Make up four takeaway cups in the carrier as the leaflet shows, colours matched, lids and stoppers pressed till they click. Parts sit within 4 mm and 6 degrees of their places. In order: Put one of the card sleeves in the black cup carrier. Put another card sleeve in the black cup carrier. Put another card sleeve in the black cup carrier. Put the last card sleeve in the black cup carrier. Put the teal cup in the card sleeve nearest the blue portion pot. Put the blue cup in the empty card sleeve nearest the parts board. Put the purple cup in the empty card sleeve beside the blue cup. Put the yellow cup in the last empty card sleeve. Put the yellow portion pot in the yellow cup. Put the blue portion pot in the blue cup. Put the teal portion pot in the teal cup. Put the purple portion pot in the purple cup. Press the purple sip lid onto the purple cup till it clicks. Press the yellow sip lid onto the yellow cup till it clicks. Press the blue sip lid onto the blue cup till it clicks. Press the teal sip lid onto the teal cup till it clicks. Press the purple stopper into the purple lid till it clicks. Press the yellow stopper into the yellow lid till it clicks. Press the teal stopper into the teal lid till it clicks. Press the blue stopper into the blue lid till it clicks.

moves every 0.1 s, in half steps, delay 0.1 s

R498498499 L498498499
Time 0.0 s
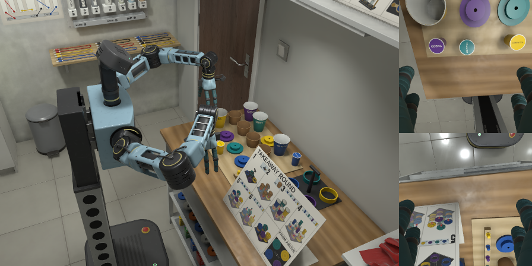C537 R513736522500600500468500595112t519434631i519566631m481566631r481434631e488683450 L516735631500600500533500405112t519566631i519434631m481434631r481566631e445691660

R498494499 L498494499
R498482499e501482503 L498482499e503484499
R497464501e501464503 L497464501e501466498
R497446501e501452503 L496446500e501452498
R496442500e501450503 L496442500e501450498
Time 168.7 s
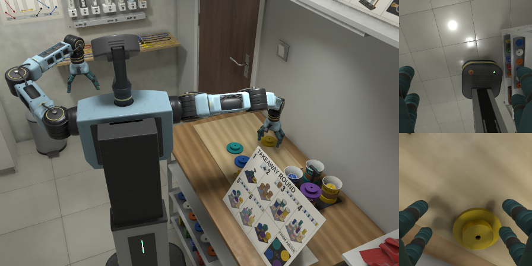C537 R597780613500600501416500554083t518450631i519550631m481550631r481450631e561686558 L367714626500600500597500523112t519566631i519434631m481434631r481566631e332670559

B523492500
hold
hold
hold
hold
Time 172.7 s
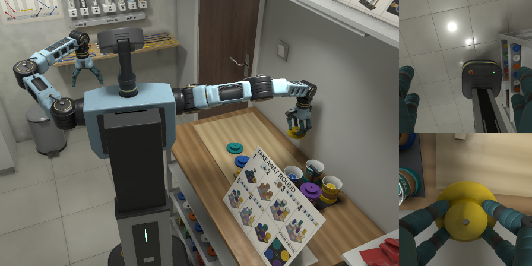C537 R623749592500600500454500589036t518474631i519526631m481527631r481474630e563669549 L369714637500600500597500523112t519566631i519434631m481434631r481566631e333670570

B489498500
B477496500
B465493500
B454491500
B445489500
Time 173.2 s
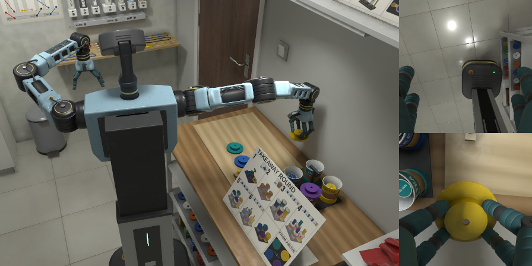C537 R626749585500600500454501589036t518475631i519526631m481527631r481474630e567669541 L372715630500600499597500523112t519566631i519434631m481434631r481566631e336670562

B438488500
B435487500
Rt500504500i500496500m500496500r500503500 B434487500
Rt500504499 B435488500
B439489500
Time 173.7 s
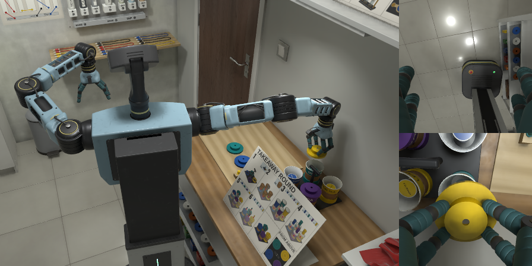C537 R640749554500600500454500589035t518475631i519526631m481526631r481474630e580669512 L386714600500600500597500523112t519566631i519434631m481434631r481566631e350670533

Rm500496499 B446490500
Ri500496499 B454491500
B464493500
B476495500
B488497500
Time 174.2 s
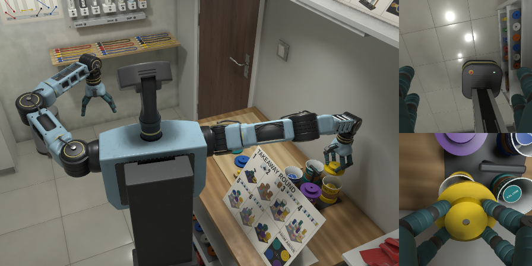C537 R651749529500600500454500589034t518476630i519526631m481526631r481475631e591669487 L397714574500600500597500523112t519566631i519434631m481434631r481566631e361670508

hold
hold
hold
hold
hold
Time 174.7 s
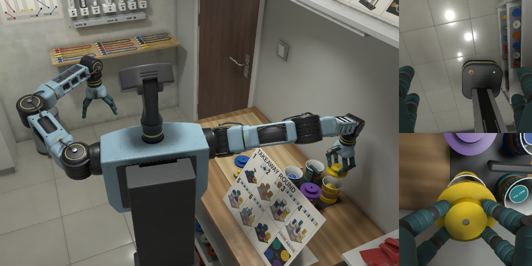C537 R652749527500600500454500589034t518476630i519526631m481526631r481475631e592669484 L398715573500600500597500523112t519566631i519434631m481434631r481566631e362670505

hold
hold
hold
R497514501
R497532501t500505499i500492498m500493498r500508498
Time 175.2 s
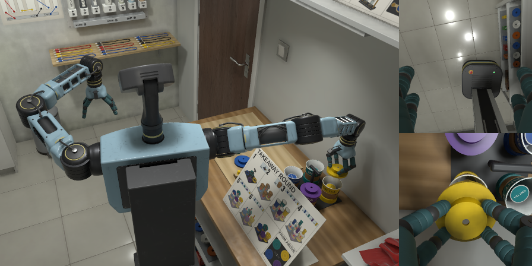C537 R652749527500600500454500589034t518476630i519525631m481525631r481475631e593669485 L398714572500600500597500523112t519566631i519434631m481434631r481566631e362670505

R498552499t500508498i500488497m500489497r500511497
R498562499m500489497
R496564499m500489497
R498558499
R498546499
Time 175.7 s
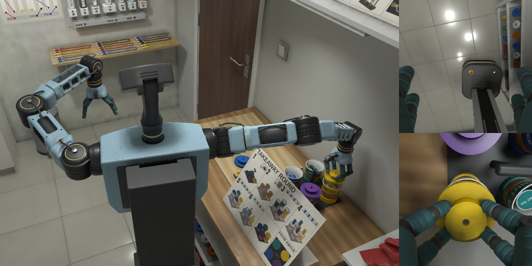C537 R652759527500600500454500589031t519477630i519524631m481524630r481476630e593674488 L398714572500600500597500523112t519566631i519434631m481434631r481566631e362670505

R498536499
R499524497
R499518497t500505499i500494498m500493498r500505499
R499514497
R497516497i500492498m500491498r500506499
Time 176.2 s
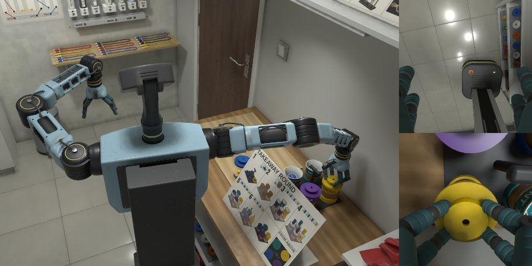C537 R652767528500600500454500589032t519476630i519525630m481526630r481476630e594678491 L398714572500600500597500523112t519566631i519434631m481434631r481566631e362670505

R499520497t499506499i500491498m500490498r500508499
R498522499t499507498i500489497m500488497r500509498
R500522500i500488497r500511497
hold
hold
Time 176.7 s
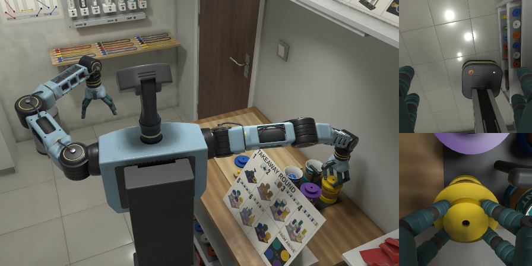C537 R652768527501600500454500589032t519476630i519524630m481526630r481476630e594679492 L397714572500600500597500523112t519566631i519434631m481434631r481566631e362670505

hold
R499508497t500504500i500494499m500494499r500505499
R499498497t500500501i500499500m500499500r500500501
R501494498t500498500i500502500m500502500r500498500
R501490498t500496500i500504500m500504500r500496500
R499470497t500489500i500511500m500511500r500489500
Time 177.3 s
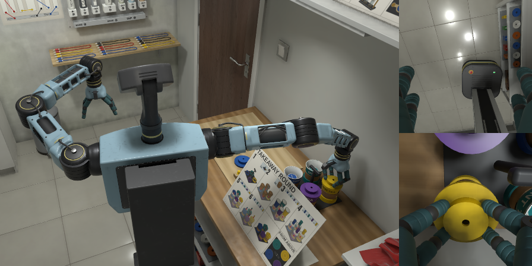C537 R652767528500600500454500589035t519475631i519526630m481527630r481475630e594678491 L398714572500600500597500523112t519566631i519434631m481434631r481566631e362670505

R494442498t500474500i500526500m500526500r500474500
R481412506500498500500t500479501i500522501m500520501r500478501e495458465
R465400515500494500500i500514500m500512500r500486500
R437418535502488501500
R413448550502482501500i500501500m500501500
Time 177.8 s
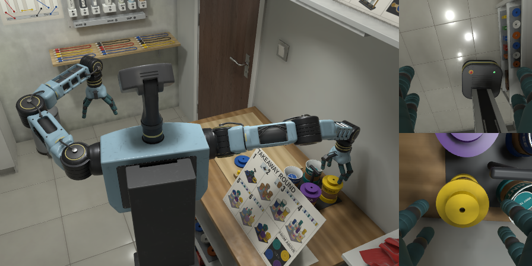C537 R649755529501600500453500588083t519450631i519549631m481549631r481451631e593671486 L398714572500600500597500523112t519566631i519434631m481434631r481566631e362670505

R393478564501478503500
R385494568499474502500
R382502571499472502500
R381504568499468502500e500500511
R381506568501466503500e503506516
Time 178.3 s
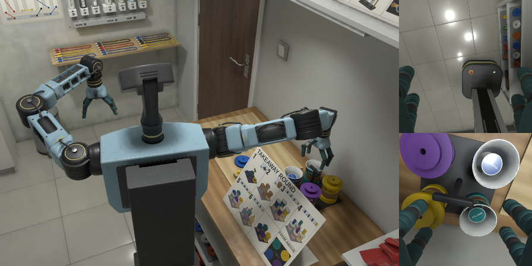C537 R629749542501600500439501579084t519449631i519550631m481550631r481450631e591662483 L398714572500600500597500523112t519566631i519434631m481434631r481566631e362670505

R383512567501466503500e504512525
R388526567501468503500e506522536
R391544564501468503500
R393556562502468501500
R394560560502470501500
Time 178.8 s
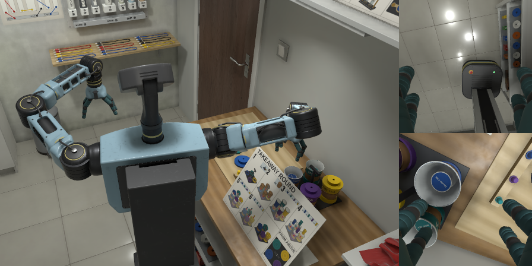C537 R602755558500600500420501560084t519449631i519550631m481550631r481450631e592667491 L398714572500600500597500523112t519566631i519434631m481434631r481566631e362670505

R395560559502472501500
R395560559502472501500
R397560559502472501500
R396560561502474501500
R399558560502478501500
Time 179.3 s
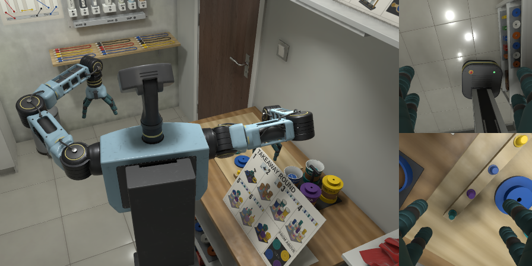C537 R582767570500600500410500544084t519449631i519550631m481550631r481450631e592679502 L398714572500600500597500523112t519566631i519434631m481434631r481566631e362670505

R404554556502480501500
R419546544502484501500
R440536532
R464520517503494499500
R483508507
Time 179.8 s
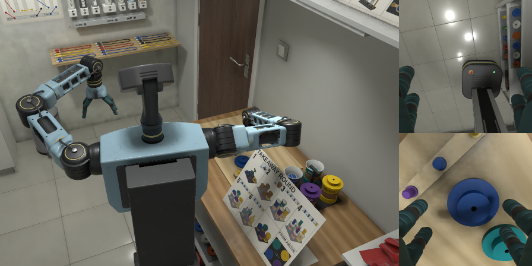C537 R562779582500600500405500530084t519449631i519550631m481550631r481450631e586697515 L398714572500600500597500523112t519566631i519434631m481434631r481566631e362670505

hold
R499498497500500500500
hold
hold
R501520498t500505500i500494500m500494500r500506500
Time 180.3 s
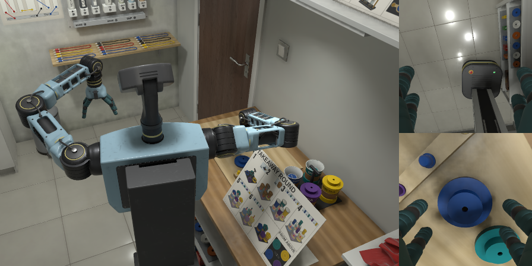C537 R561780583500600500404500529084t519449631i519550631m481550631r481450631e586697515 L398714572500600500597500523112t519566631i519434631m481434631r481566631e362670505

R501540498t500511500i500488500m500488500r500512500
R501548498t500511500i500488500m500488500r500512500
R501540498t500511500i500488500m500488500r500512500
R499524497t500511500i500488500m500488500r500512500
Rt500512500i500488500m500488500r500512500
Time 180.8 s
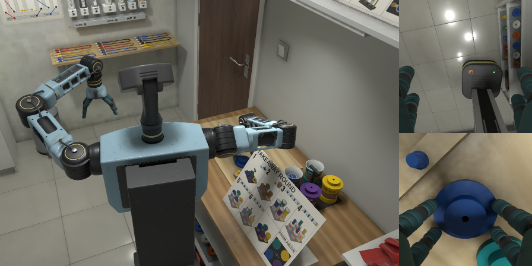C537 R562787583500600500404500529057t519463632i519536631m481537631r481464631e585701517 L398714572500600500597500523112t519566631i519434631m481434631r481566631e362670505

Rt500512500i500488500m500488500r500512500
Rt500503499i500496499m500496499r500504499
Rt500504499i500494499m500494499r500506499
R501494498
R501474496m500494499
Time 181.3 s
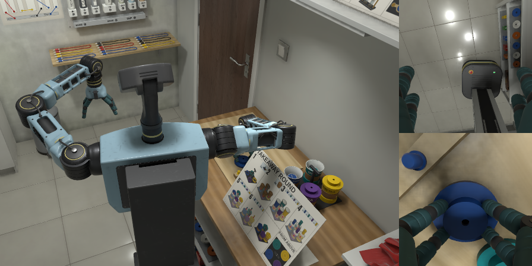C537 R562788583500600500404500529036t519474631i519526631m481526631r481474631e585701517 L398714572500600500597500523112t519566631i519434631m481434631r481566631e362670505

R507448492500502500500
R526428475500510500500
R551422456500518500500
R572428438500528500500
R587436427500536500500
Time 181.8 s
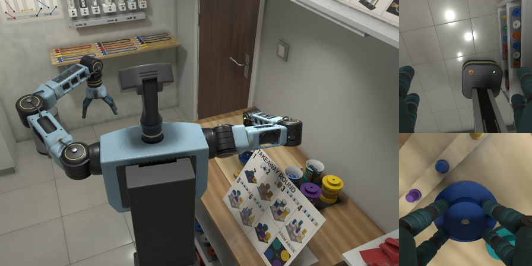C537 R569775577500600501407500538035t519474631i519525631m481526631r481474631e590689509 L398714572500600500597500523112t519566631i519434631m481434631r481566631e362670505

R592442424499540502500
R592446424497544501500e510414434
R592448426497546501500e503426436
R590452425498546499500
R592456424500546500500
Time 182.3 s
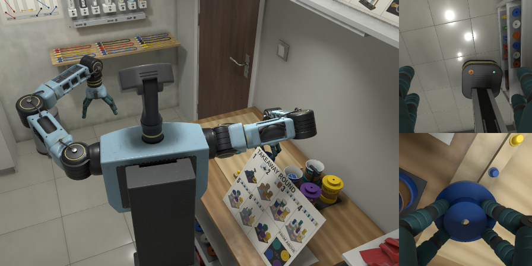C537 R586765563500600500422500562035t519474631i519525631m481526631r481475631e592673498 L398714572500600500597500523112t519566631i519434631m481434631r481566631e362670505

R593460422500546500500
R593464422500542500500
R589466427498538499500
R575470437498530499500
R557478452498520499500
